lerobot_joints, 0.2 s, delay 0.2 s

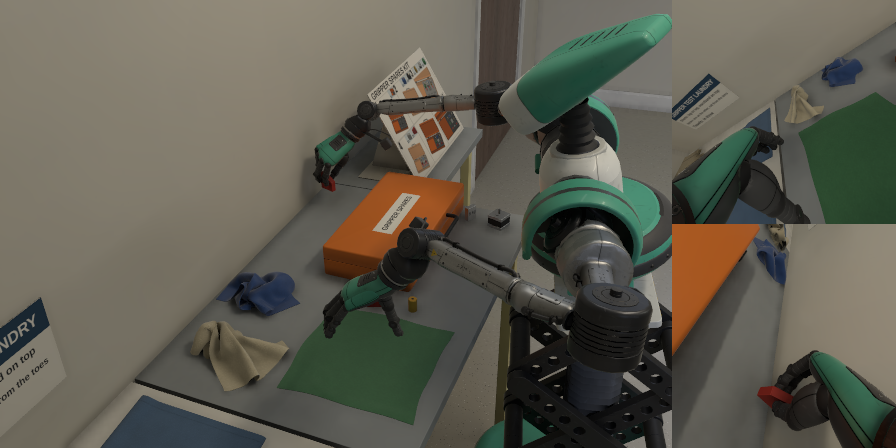R joints 87 60 -85 59 114 -46 -76, 660 -450 876, 33 -23 -91, 59 81 1, 9, tips 15 33 124, 24 57 126, 6 58 125, -10 42 56, -22 42 51. L joints 50 103 -35 139 75 -59 48, 413 301 982, 0 0 -100, -100 2 0, 96, tips 15 12 123, 21 -106 124, 4 -106 125, -13 -107 122, -28 -104 102. Torso joints 219. Base. Camera 183 1346 1838, 21 -83 -51, -98 -21 -6
{"right_j1.pos": 87.5, "right_j2.pos": 60.4, "right_j3.pos": -85.5, "right_j4.pos": 59.3, "right_j5.pos": 114.2, "right_j6.pos": -45.6, "right_j7.pos": -75.7, "right_grip.pos": 10, "right_thumb_x.pos": 14.8, "right_thumb_y.pos": 33.4, "right_thumb_z.pos": 124.4, "right_index_x.pos": 23.6, "right_index_y.pos": 56.9, "right_index_z.pos": 125.8, "right_middle_x.pos": 6.1, "right_middle_y.pos": 58.2, "right_middle_z.pos": 125.3, "right_ring_x.pos": -10.4, "right_ring_y.pos": 42.1, "right_ring_z.pos": 56.0, "right_little_x.pos": -22.0, "right_little_y.pos": 41.7, "right_little_z.pos": 50.8, "left_j1.pos": 49.5, "left_j2.pos": 103.1, "left_j3.pos": -34.7, "left_j4.pos": 138.9, "left_j5.pos": 75.3, "left_j6.pos": -59.5, "left_j7.pos": 47.6, "left_grip.pos": 100, "left_thumb_x.pos": 15.1, "left_thumb_y.pos": 12.0, "left_thumb_z.pos": 123.1, "left_index_x.pos": 21.1, "left_index_y.pos": -105.7, "left_index_z.pos": 124.2, "left_middle_x.pos": 4.0, "left_middle_y.pos": -106.2, "left_middle_z.pos": 125.3, "left_ring_x.pos": -12.5, "left_ring_y.pos": -106.9, "left_ring_z.pos": 121.6, "left_little_x.pos": -28.1, "left_little_y.pos": -104.4, "left_little_z.pos": 102.2, "t1.pos": 218.8, "forward.pos": 0.0, "left.pos": 0.0, "turn_left.pos": 0.0}

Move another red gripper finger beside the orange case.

{"right_j1.pos": 95.4, "right_j2.pos": 65.6, "right_j3.pos": -89.6, "right_j4.pos": 70.7, "right_j5.pos": 109.6, "right_j6.pos": -47.4, "right_j7.pos": -65.9, "right_grip.pos": 0, "right_thumb_x.pos": 16.7, "right_thumb_y.pos": 49.6, "right_thumb_z.pos": 119.0, "right_index_x.pos": 22.2, "right_index_y.pos": 48.1, "right_index_z.pos": 122.1, "right_middle_x.pos": 5.7, "right_middle_y.pos": 51.4, "right_middle_z.pos": 122.3, "right_ring_x.pos": -10.3, "right_ring_y.pos": 42.0, "right_ring_z.pos": 56.2, "right_little_x.pos": -21.5, "right_little_y.pos": 41.4, "right_little_z.pos": 50.9, "left_j1.pos": 49.6, "left_j2.pos": 103.1, "left_j3.pos": -34.6, "left_j4.pos": 138.9, "left_j5.pos": 75.3, "left_j6.pos": -59.5, "left_j7.pos": 47.6, "left_grip.pos": 100, "left_thumb_x.pos": 15.1, "left_thumb_y.pos": 12.0, "left_thumb_z.pos": 123.1, "left_index_x.pos": 21.1, "left_index_y.pos": -105.7, "left_index_z.pos": 124.2, "left_middle_x.pos": 4.0, "left_middle_y.pos": -106.2, "left_middle_z.pos": 125.3, "left_ring_x.pos": -12.5, "left_ring_y.pos": -106.9, "left_ring_z.pos": 121.6, "left_little_x.pos": -28.1, "left_little_y.pos": -104.4, "left_little_z.pos": 102.2, "t1.pos": 218.6, "forward.pos": -0.1, "left.pos": 0.0, "turn_left.pos": 0.0}
